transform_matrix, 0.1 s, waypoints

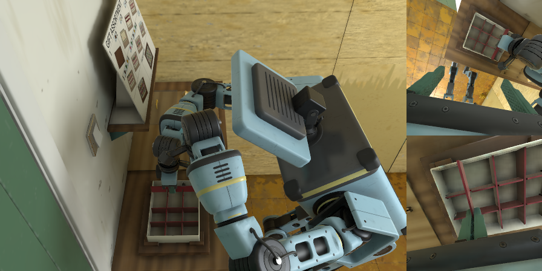R 537 -47 97, 0 1 -100, 7 100 1, 2. L 451 112 371, 3 -16 -99, 11 -98 16, 110. Camera 473 722 1150, -4 -69 -72, -100 7 -1
right matrix: -0.998 0.069 -0.002 0.537 0.069 0.998 0.007 -0.047 0.003 0.007 -1.000 0.097; gripper: 0.002
left matrix: 0.993 0.111 0.034 0.451 0.115 -0.981 -0.159 0.112 0.015 0.162 -0.987 0.371; gripper: 0.110

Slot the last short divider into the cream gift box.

right matrix: -0.998 0.070 -0.003 0.537 0.070 0.998 0.007 -0.046 0.003 0.007 -1.000 0.091; gripper: 0.000
left matrix: 0.993 0.111 0.033 0.451 0.115 -0.980 -0.159 0.112 0.015 0.162 -0.987 0.371
